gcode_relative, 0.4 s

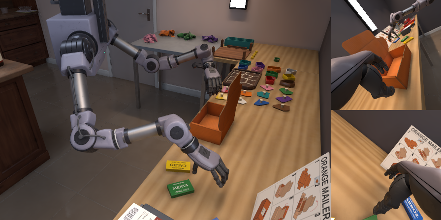R 529 -535 907, 10 3 -99, 93 -37 8, 89, tips 15 -5 125, 25 98 125, 5 99 125, -15 99 121, -38 96 106. L 637 39 943, 3 -34 -94, -8 94 -34, 47, tips 15 -16 124, 23 -78 125, 5 -78 125, -14 -78 122, -35 -78 109. Base. Camera 356 -1159 1551, 3 86 -51, 100 -3 0

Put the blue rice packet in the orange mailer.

T1 G91 G1 X-15.8 Y-101.6 Z-7.0 A-1.0 B2.7 C-23.8 S88.8
